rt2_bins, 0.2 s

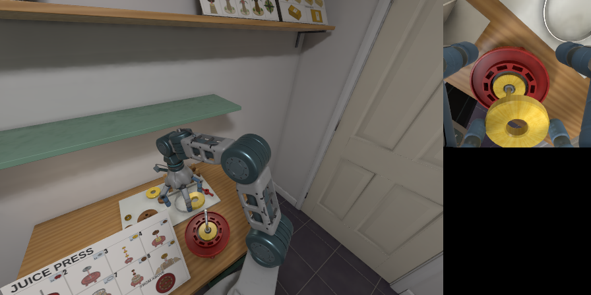R 479 -3 229, -7 -3 -100, -9 -100 3, 117, tips 0 -67 157, 67 0 157, 0 68 157, -68 0 157. Base. Camera 14 114 783, 69 -46 -55, -55 -83 0

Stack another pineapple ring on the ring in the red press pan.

0 104 113 132 126 125 87 93 128 128 128 128 128 128 128 127 128 128 128 128 128 128 128
